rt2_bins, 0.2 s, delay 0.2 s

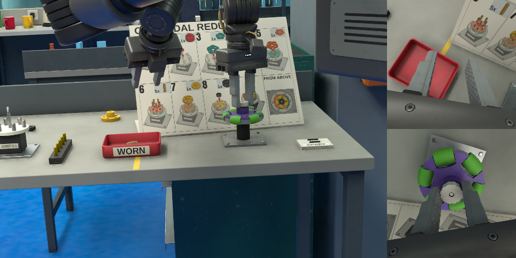R 605 -93 945, 0 0 -100, 7 100 0, 27. L 697 103 1008, 64 -16 -75, -25 -97 0, 38. Base. Camera -414 754 1236, 79 -55 -26, -58 -81 -4

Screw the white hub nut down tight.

0 128 128 128 128 128 152 163 128 128 128 128 128 128 167 128 128 128
